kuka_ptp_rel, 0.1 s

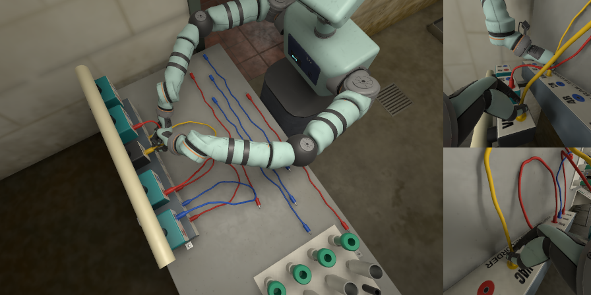R joints 103 37 -85 59 100 -49 -51, 749 -72 53, 69 -27 -67, -1 92 -39, 0, tips 16 31 103, 14 46 104, 5 38 53. L joints 107 42 -71 54 126 -47 -64, 764 47 202, 69 -8 -72, 1 99 -10, 0, tips 16 -33 103, 14 -47 104, 6 -38 53. Torso joints 131. Base. Camera 692 380 912, -15 -30 -94, -87 50 -2

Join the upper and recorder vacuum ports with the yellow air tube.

R: PTP_REL {A1 0.13, A2 0.43, A3 -0.31, A4 1.15, A5 -0.58, A6 0.14, A7 1.06}
R: SET_index({index_x -0.3, index_y 1.2, index_z 0.7})
L: PTP_REL {A1 0.10, A2 0.56, A3 -0.40, A4 1.36, A5 -0.54, A6 0.53, A7 0.95}
L: GRIP(0.5)
L: SET_thumb({thumb_x 0.3, thumb_y 1.3, thumb_z 0.4})
